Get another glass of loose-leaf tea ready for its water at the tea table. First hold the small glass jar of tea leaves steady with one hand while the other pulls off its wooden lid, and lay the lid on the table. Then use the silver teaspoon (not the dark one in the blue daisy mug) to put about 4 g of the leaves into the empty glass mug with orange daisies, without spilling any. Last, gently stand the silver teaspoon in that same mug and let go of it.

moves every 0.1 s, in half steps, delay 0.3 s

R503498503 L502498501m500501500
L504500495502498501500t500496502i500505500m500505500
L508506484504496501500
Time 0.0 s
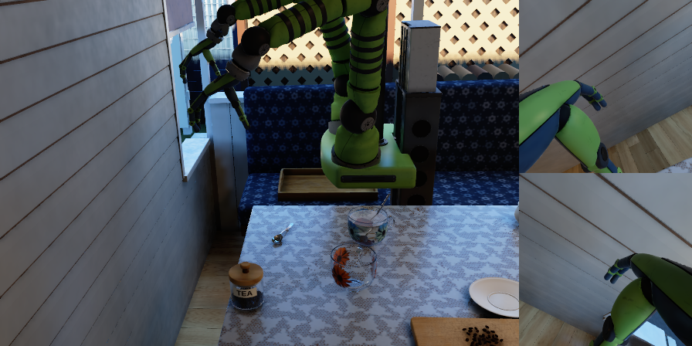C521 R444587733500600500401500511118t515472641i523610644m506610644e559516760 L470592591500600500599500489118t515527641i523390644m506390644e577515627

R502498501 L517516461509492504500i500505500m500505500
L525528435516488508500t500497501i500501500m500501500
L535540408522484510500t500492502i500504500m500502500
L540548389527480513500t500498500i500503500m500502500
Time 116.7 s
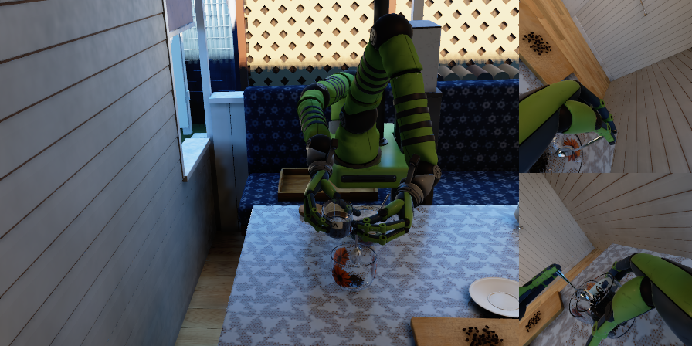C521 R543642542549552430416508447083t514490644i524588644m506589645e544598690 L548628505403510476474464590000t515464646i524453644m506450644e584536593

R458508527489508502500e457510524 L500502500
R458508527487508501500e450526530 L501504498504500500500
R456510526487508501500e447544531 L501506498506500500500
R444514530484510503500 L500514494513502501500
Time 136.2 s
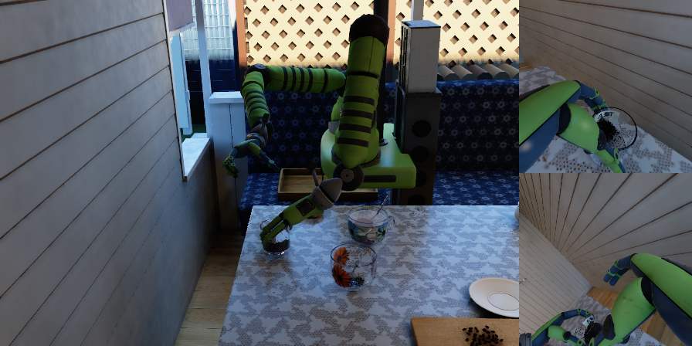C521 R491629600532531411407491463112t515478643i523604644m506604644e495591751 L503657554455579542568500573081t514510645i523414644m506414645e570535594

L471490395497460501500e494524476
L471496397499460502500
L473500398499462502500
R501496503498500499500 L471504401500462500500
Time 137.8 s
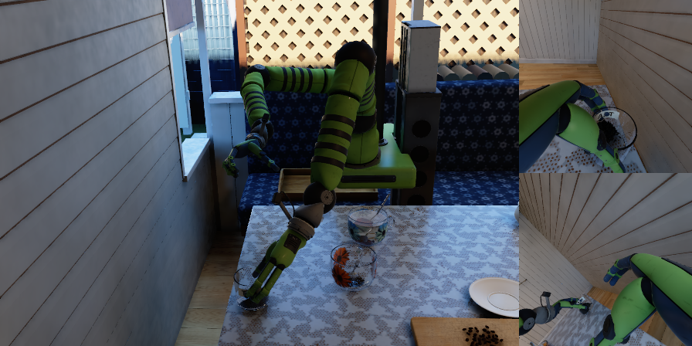C521 R491629600532530410407491463112t515478643i523604644m506604644e495592752 L488662504439579508513500599079t514508646i523414644m506414645e560551581

Lt502469503i499526495m500517495
hold
hold
R501498503
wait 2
Lt502465505i498526495
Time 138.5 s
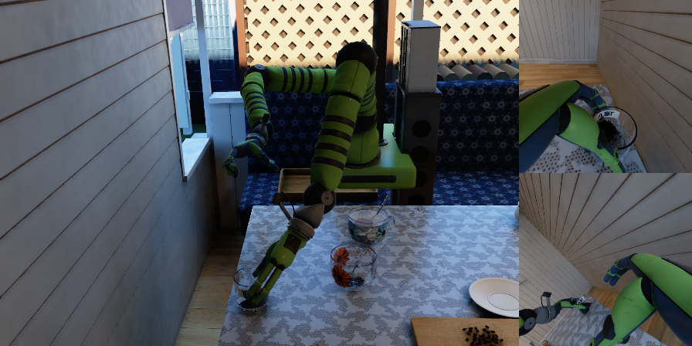C521 R491629600532530410407491463112t515478643i523604644m506604644e495592752 L488662504439579507513501599082t514511644i523413644m506413645e560551581

Lt501476506i498520497m500513497
Lt500492503i499507499m500505499
Lt500502501i501500500m500499500
L504496501t500503499i500498500
Lt501497500i500498500m500498500
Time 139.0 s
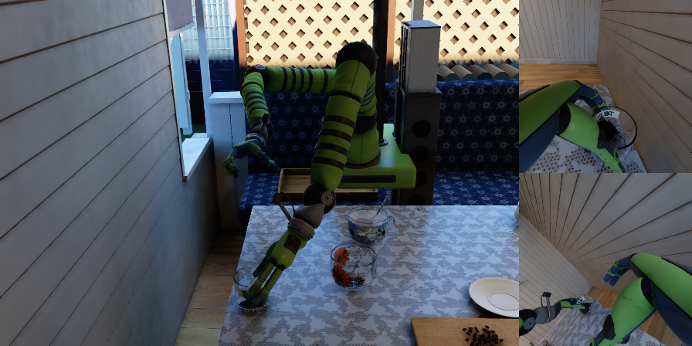C521 R491629600532530410407491463112t515478643i523604644m506604644e495592752 L488662504439579507513501599081t514509645i523413644m506413645e560551581

L504494501t500502498i500497500m500497500
L504494501t500506499i500493500m500493500
L504494501t501510499i500486500m500484499
L504494501t501513497m500487499
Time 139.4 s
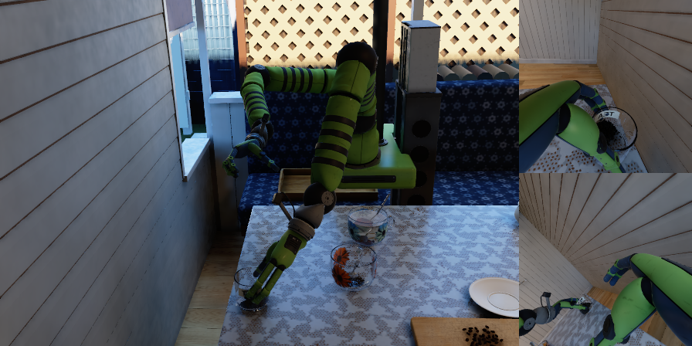C521 R491629600532530410407491463112t515478643i523604644m506604644e495592752 L488662504439579507513500599086t514511645i523410644m507411645e560551581

Lt501508498i500494499m500493499
L504494501t500501499
L510486502
L519474501t500497500
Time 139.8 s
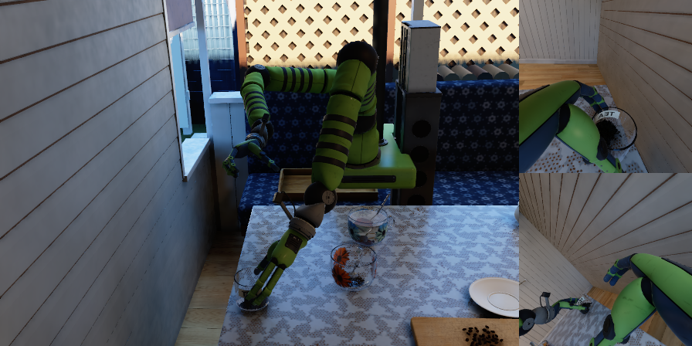C521 R491629600532530410407491463112t515478643i523604644m506604644e495592752 L489662504439579507513500599111t515523643i523397644m507396644e561550582

L532458499t500499500
L542446497m499501500
L546432496
L546424498
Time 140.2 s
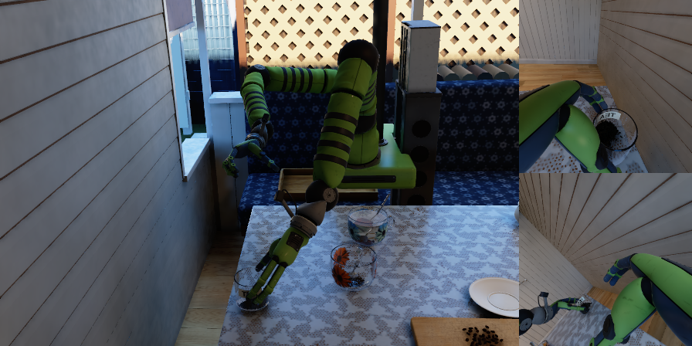C521 R491629600532530410407491463112t515478643i523604644m506604644e495592752 L490659504439579507513500599109t515521643i523398643m507397644e563548583

L544414497
L542408497
L537410497
L530420499
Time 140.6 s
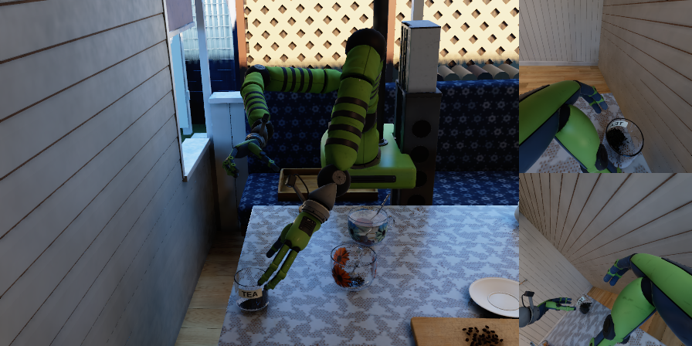C521 R491629600532530410407491463112t515478643i523604644m506604644e495592752 L498647503439579507513501599108t515521643i523398643m506397644e568540589

L523440500
L515460501
L508478501
hold
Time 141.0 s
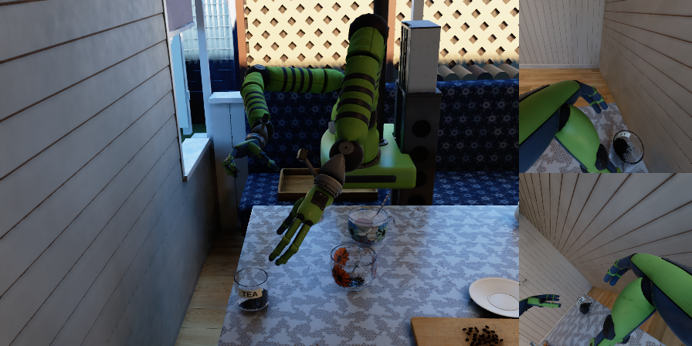C521 R491629600532530410407491463112t515478643i523604644m506604644e495592752 L504632502439579507513501599108t515521643i523398643m506397644e570533596

hold
L501498503
hold
hold
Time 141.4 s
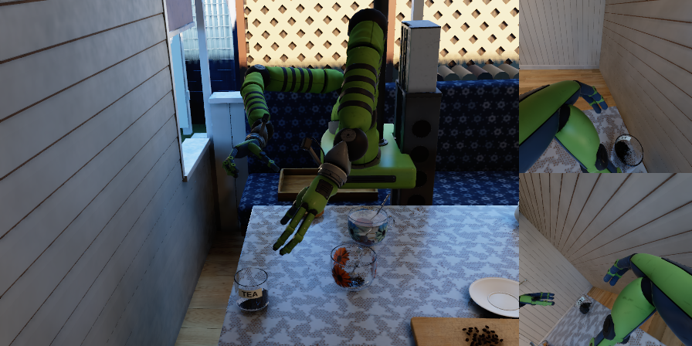C521 R491629600532530410407491463112t515478643i523604644m506604644e495592752 L506628502439579507513500599108t515521643i523398643m506397644e570532597

hold
hold
hold
hold
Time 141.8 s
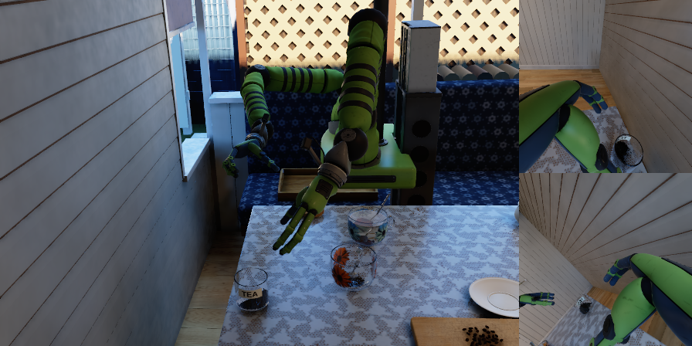C521 R491629600532530410407491463112t515478643i523604644m506604644e495592752 L505629502439579507513500599108t515521643i523398643m506397644e570532597

hold
hold
hold
